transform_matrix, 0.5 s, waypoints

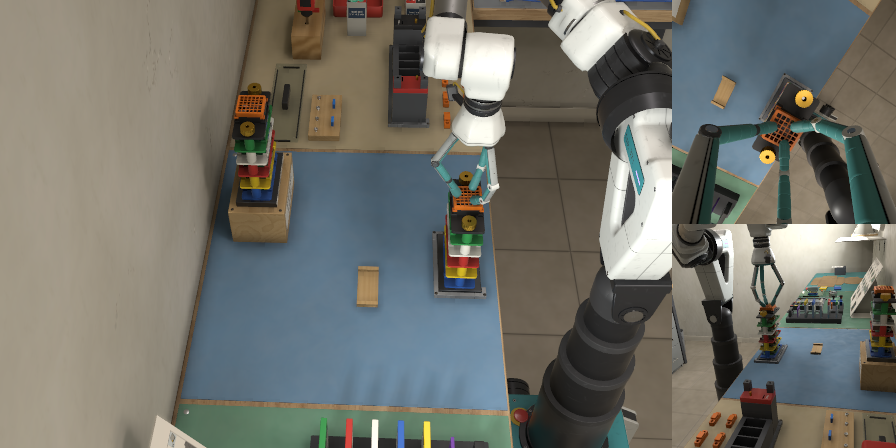R 270 -134 210, 1 0 -100, -100 0 -1, 22, tips 0 -17 197, 15 9 196, -14 9 196. Base. Camera 435 868 1283, 5 -65 -76, -100 -4 -2
matrix: -0.004 -1.000 0.010 0.270 -1.000 0.004 -0.002 -0.134 0.002 -0.010 -1.000 0.210; gripper: 0.022; thumb: 0.000 -0.017 0.197; index: 0.015 0.009 0.196; middle: -0.014 0.009 0.196
base: 0.000 0.000 0.000

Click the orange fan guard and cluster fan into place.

matrix: -0.001 -1.000 -0.002 0.269 -1.000 0.001 -0.005 -0.135 0.005 0.002 -1.000 0.191; gripper: 0.000; thumb: 0.000 -0.006 0.194; index: -0.002 -0.001 0.191; middle: 0.002 -0.001 0.191
